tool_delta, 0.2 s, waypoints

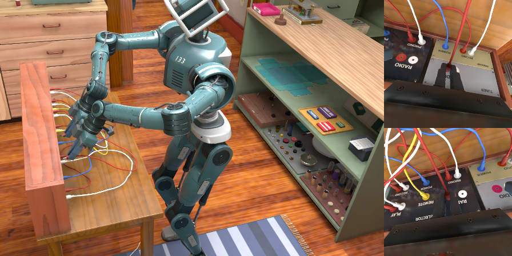R -405 952 1249, -55 82 -19, 33 0 -94, 11. L -359 947 1116, -54 82 -20, 35 0 -94, 11. Base. Camera 1979, 4 58 81, 100 -7 0

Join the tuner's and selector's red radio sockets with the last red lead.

R500506519499500500489 L501497518500500501489 B500500500
